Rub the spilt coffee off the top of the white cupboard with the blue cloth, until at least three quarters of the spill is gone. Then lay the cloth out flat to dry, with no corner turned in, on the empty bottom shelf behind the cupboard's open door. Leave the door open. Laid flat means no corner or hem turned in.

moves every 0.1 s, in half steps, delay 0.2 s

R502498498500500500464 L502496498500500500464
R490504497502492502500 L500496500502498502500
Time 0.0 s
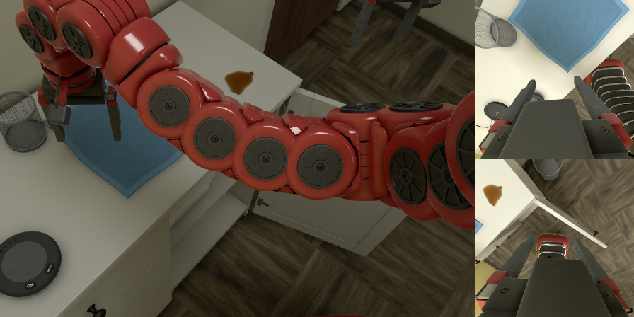C557 R589649419500600500600500510080e620562384 L456661357500600500599500510080e494599327

R472514499504482501500e484526502 L500496500507494505500
R442526501509464505500e474556501 L500496502513490508500
R414538505513450506500e457566497 L498496502520484514500
R390546506515438510500e441566495 L499496504524482515500
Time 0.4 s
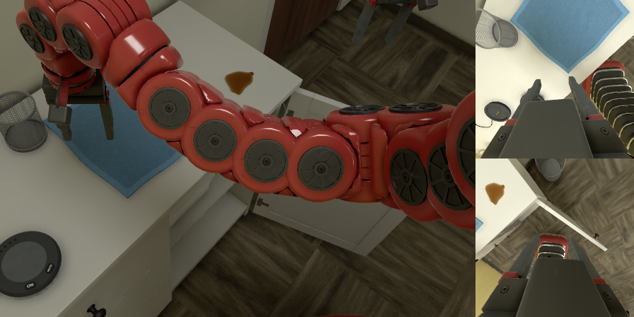C557 R583652420499600502597501522044e618565384 L455661358497600504599503514044e494600324

R377552503518434512500 L500494504526480515500
R367552500518432514500e449536492 L501494506528480513500e497534426
R360550493518432516500e452526490 L501492506528480513500e500538432
R353544488518434518500 L499492506530480512500
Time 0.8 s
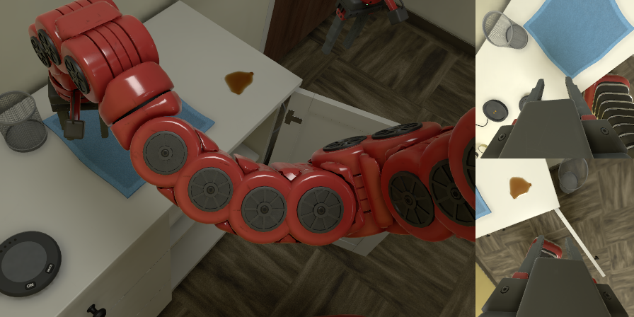C557 R566660420491599508585503553044e608576383 L455661358488598515597508524044e493603310

R346540479519438520500e420580476 L499492506530480512500
R341536471517444524500e423590467 L497492506530482512500e517538443
R344532461518452528500 L497490506530482512500e518540453
R347520453520460532500 L499490506532482510500e523546457
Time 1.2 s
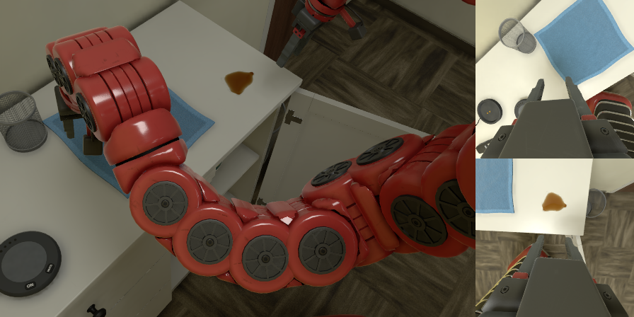C557 R540668418477597511560505580044e594587380 L454660360478593528592511537044e495609300

R348510444521468536500 L499492504531482508500e527544456
R349496436523480537500 L499490506533482508500
R352486428523490539500 L497486506533484510500
R359478419527504539500 L501490506533484508500
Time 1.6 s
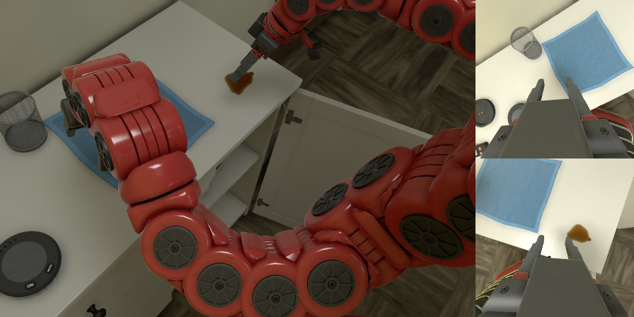C557 R515671409457589514541505591044e584596372 L453659361469586541587509548044e499616292

R364468412527514541500e460556392 L501490506531484508500
R381460416527520539500e460574376 L501488506529486506500
R406458429522522533500e462582374 L500492502525488505500
R444470453515520524500 L500494500519494504500
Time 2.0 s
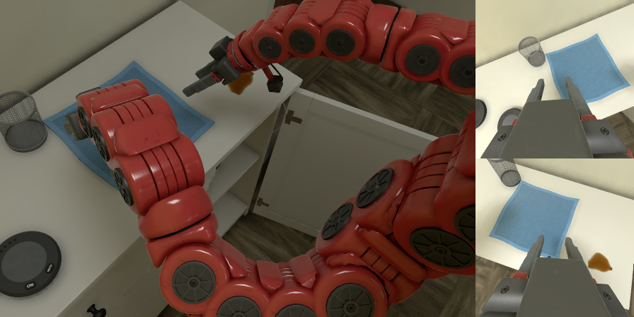C557 R492668396441575528544501590044e577604356 L453657362461576552582503557044e504621286

R473482475
R493492493
hold
hold
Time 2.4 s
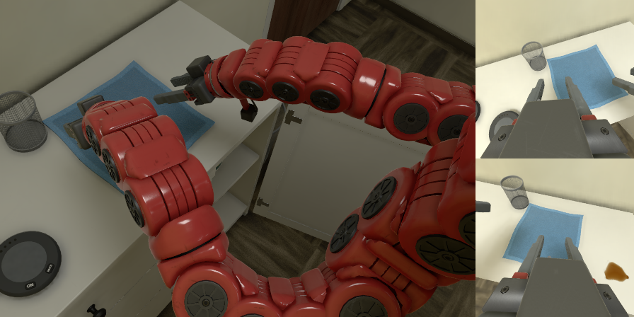C557 R484664390436567538552501585044e574612344 L453657363458571557580500559044e507623283

L502496498
hold
hold
R504494498 L504496498
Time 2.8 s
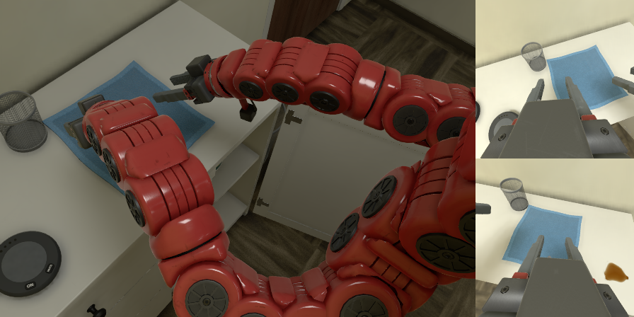C557 R484664390436567538552501585044e574613343 L453657363458571557580500559044e507623283

R505494495 L503494496
hold
R503496496
hold
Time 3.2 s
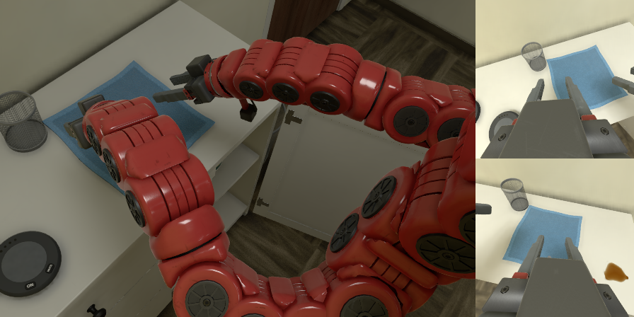C557 R485664389436567538552501585044e574613343 L453657362458571557580500560044e507623283

hold
R502500500 L502500500
R502508500e498510502 L502508500e499512504
R502524498e498526502 L502524500e499528504
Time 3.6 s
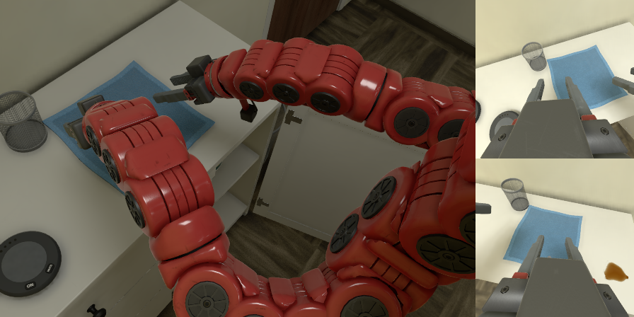C557 R484664390436567538552501585044e574613343 L453657362458571557580500559044e507623283

R504542498e498542502 L502544498e500544502
R501556496e498550502 L502556498e502554502
R502556498e498550502 L502556498e502554502
R502548498e498546502 L504548498e500550502
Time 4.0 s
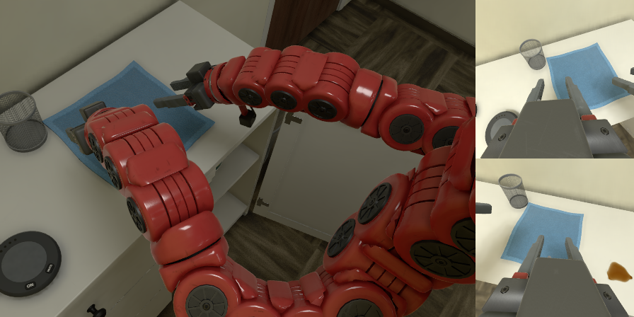C557 R485670390436567538552501585044e574619343 L453663363458571557580500559044e507629283

R502542498e498544502 L504544498e498546502
R504542498e498544502 L501542496e498546502
R504542498e498542502 L502542498e498544502
R502540498e498540502 L502540498e498544502
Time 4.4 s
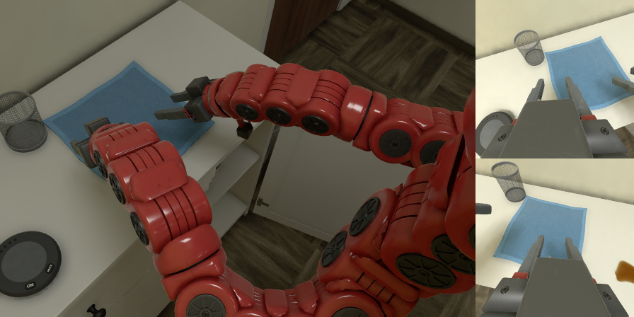C557 R484679390436567538552501585044e574627343 L453672363458571557580500559044e507637283

R502538498e498540502 L502540498e498544502
R502540498e498542502 L502540498e498544502
R502536498e498540502 L502536498e496542502
R502524498e500534500 L502524498e494534503
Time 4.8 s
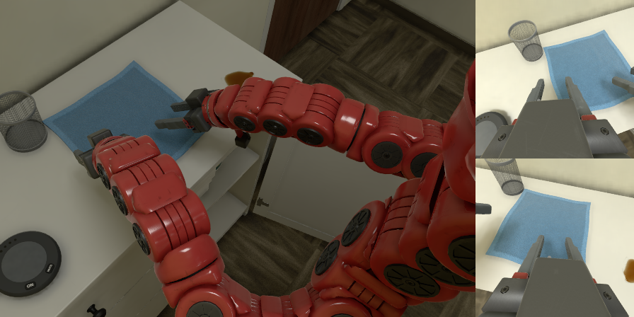C557 R485687390436567538552501585044e574634343 L453680362458571557580500559044e507644283

Re500520500 Le492522503
hold
hold
hold
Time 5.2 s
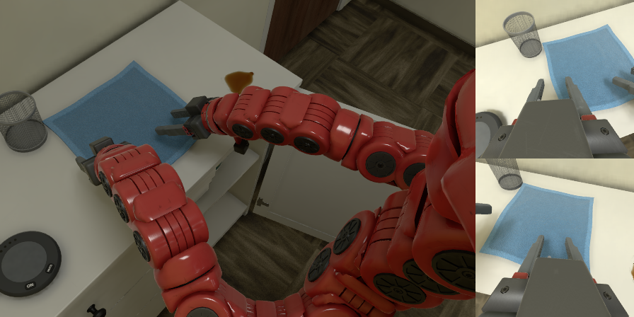C557 R484689389436567538552501586044e574639343 L453683362458571557580500560044e507649283

hold
hold
R495514507504500501500
R488530514504500503500
